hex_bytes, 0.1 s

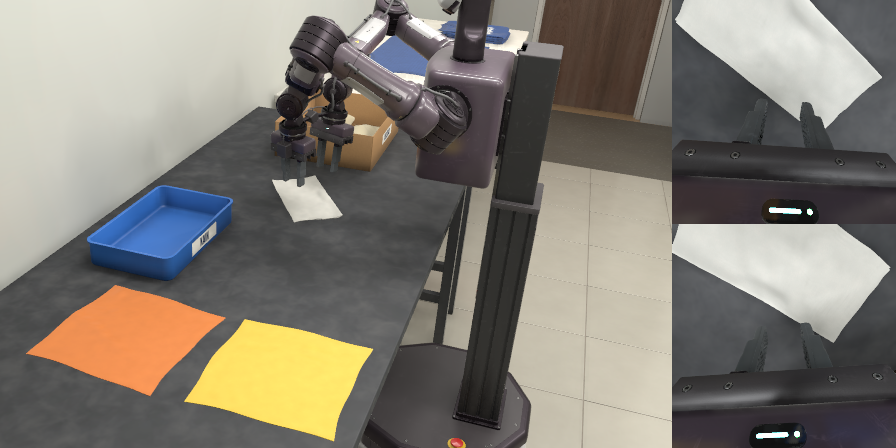R 21 767 1859, -8 100 -6, -79 -2 61, 36. L -64 766 1754, 4 100 8, 79 2 -61, 36. Base. Camera 845, 3 45 89, 100 -6 0

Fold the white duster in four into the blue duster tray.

82C7E482E8108038C9AB38007D78217D67FE8C3AB5800800800
